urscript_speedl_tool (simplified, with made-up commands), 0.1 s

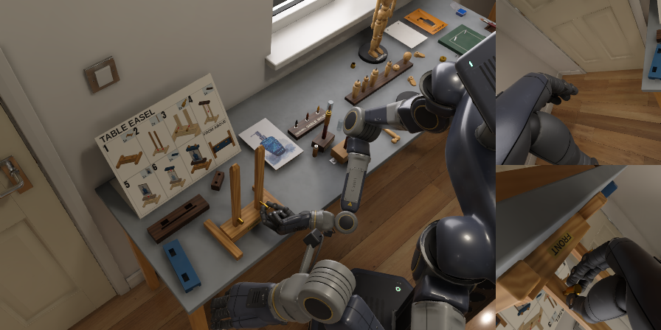R 56 1192 733, -71 -4 70, -70 21 -69, 6, tips 14 36 124, 24 57 125, 7 56 125, -10 43 56, -22 41 51. L 5 840 289, 0 100 0, 98 0 -21, 96, tips 15 12 123, 21 -106 124, 4 -106 125, -13 -107 122, -28 -104 102. Base. Camera 1268, 0 80 60, 100 0 0

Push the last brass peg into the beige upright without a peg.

right: speedl(in_tool([-0.001, -0.003, 0.029, 0.00, 0.00, 0.00]), a=5)
right: rq_move(255)
right: set_thumb([0.000, 0.000, 0.000])
right: set_index([0.000, 0.000, 0.000])
right: set_middle([0.000, 0.000, 0.000])
right: set_ring([0.000, 0.000, 0.000])
right: set_little([0.000, 0.000, 0.000])
left: speedl(in_tool([0.000, 0.000, 0.000, 0.00, 0.00, 0.00]), a=5)
left: rq_move(0)
left: set_thumb([0.000, 0.000, 0.000])
left: set_index([0.000, 0.000, 0.000])
left: set_middle([0.000, 0.000, 0.000])
left: set_ring([0.000, 0.000, 0.000])
left: set_little([0.000, 0.000, 0.000])
set_base([0.000, 0.000, 0.00])
